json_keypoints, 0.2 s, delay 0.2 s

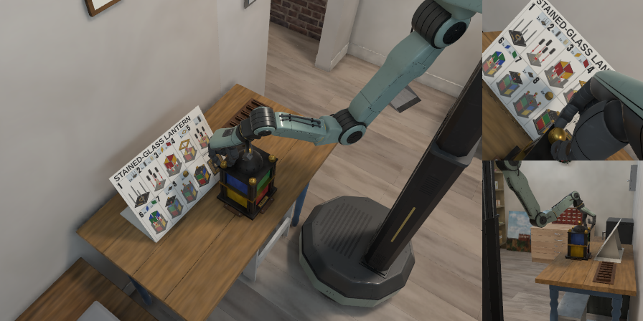R 493 470 219, 0 0 -100, 97 24 0, 6, tips 15 38 148, 25 73 150, 8 54 83, -13 50 76. Base. Camera -16 1113 1285, 34 -51 -79, -82 -57 1
{"arm": {"points": [492.9, 470.7, 339.2, 480.5, 467.0, 219.2, 505.7, 473.2, 219.2], "thumb": [15.1, 38.5, 148.3], "index": [24.7, 73.3, 149.6], "middle": [8.2, 53.7, 83.4], "ring": [-13.5, 49.8, 75.7]}, "base": [0.0, 0.0, 0.000]}

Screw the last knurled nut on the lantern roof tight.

{"arm": {"points": [492.5, 471.2, 339.9, 476.3, 466.6, 219.9, 509.0, 474.6, 219.9], "thumb": [18.9, 33.1, 148.4], "index": [20.8, 79.6, 149.5], "middle": [8.2, 53.7, 83.1], "ring": [-13.5, 49.8, 75.8]}, "base": [-0.1, 0.0, 0.000]}
